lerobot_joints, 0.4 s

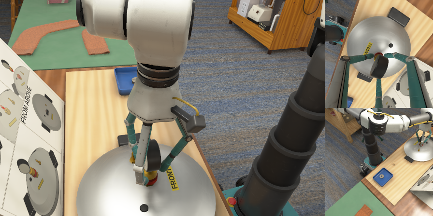R joints 81 6 -96 68 -96 80 -110, 532 118 963, 0 0 -100, 99 -12 0, 37, tips 0 -25 199, 22 12 199, -22 13 200. Torso joints 492. Camera 659 434 1380, -32 -72 -62, -94 34 8
{"j1.pos": 81.3, "j2.pos": 5.6, "j3.pos": -96.3, "j4.pos": 68.0, "j5.pos": -95.9, "j6.pos": 80.1, "j7.pos": -109.7, "grip.pos": 21, "thumb_x.pos": 0.0, "thumb_y.pos": -24.6, "thumb_z.pos": 199.5, "index_x.pos": 21.6, "index_y.pos": 12.4, "index_z.pos": 199.2, "middle_x.pos": -21.9, "middle_y.pos": 12.5, "middle_z.pos": 199.5, "t1.pos": 492.4}

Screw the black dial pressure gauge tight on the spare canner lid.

{"j1.pos": 81.9, "j2.pos": 5.7, "j3.pos": -97.2, "j4.pos": 68.1, "j5.pos": -94.9, "j6.pos": 79.4, "j7.pos": -157.0, "grip.pos": 16, "thumb_x.pos": 0.0, "thumb_y.pos": -19.2, "thumb_z.pos": 199.5, "index_x.pos": 17.6, "index_y.pos": 10.4, "index_z.pos": 199.2, "middle_x.pos": -17.6, "middle_y.pos": 9.9, "middle_z.pos": 199.5, "t1.pos": 492.4}
